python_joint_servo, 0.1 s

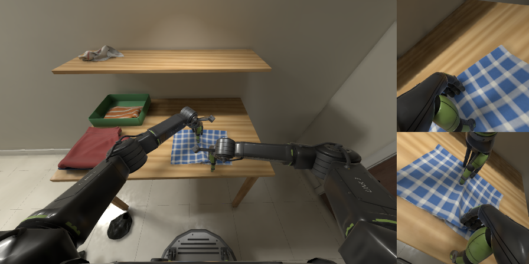R joints 67 32 -92 107 -139 74 -96, 449 -67 24, -18 7 -98, 98 0 -18, 60, tips 15 9 124, 21 84 126, 4 85 125, -13 85 121, -28 87 109. L joints 65 3 -68 46 -130 60 -146, 626 -9 23, -21 -9 -97, -97 18 19, 61, tips 15 -9 124, 21 -84 125, 4 -84 125, -13 -85 122, -28 -87 109. Torso joints 395. Base. Head 0 46. Camera 103 -1 605, 70 0 -72, 0 -100 0
right.servo_j([1.169, 0.562, -1.612, 1.866, -2.428, 1.291, -1.678])
right.gripper.move(0.060)
right.move_thumb(0.015, 0.009, 0.124)
right.move_index(0.021, 0.084, 0.126)
right.move_middle(0.004, 0.085, 0.125)
right.move_ring(-0.013, 0.085, 0.121)
right.move_little(-0.028, 0.087, 0.109)
left.servo_j([1.129, 0.044, -1.192, 0.797, -2.271, 1.049, -2.540])
left.gripper.move(0.061)
left.move_thumb(0.015, -0.009, 0.124)
left.move_index(0.021, -0.084, 0.125)
left.move_middle(0.004, -0.084, 0.125)
left.move_ring(-0.013, -0.085, 0.122)
left.move_little(-0.028, -0.087, 0.109)
torso.move(0.395)
base.move(0.000, 0.000, 0.000)
head.move(-0.001, 0.800)

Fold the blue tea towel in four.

right.servo_j([1.165, 0.572, -1.615, 1.883, -2.434, 1.293, -1.671])
right.move_little(-0.027, 0.087, 0.110)
left.servo_j([1.127, 0.039, -1.191, 0.782, -2.265, 1.048, -2.550])
left.gripper.move(0.063)
left.move_middle(0.004, -0.089, 0.127)
left.move_ring(-0.013, -0.085, 0.121)
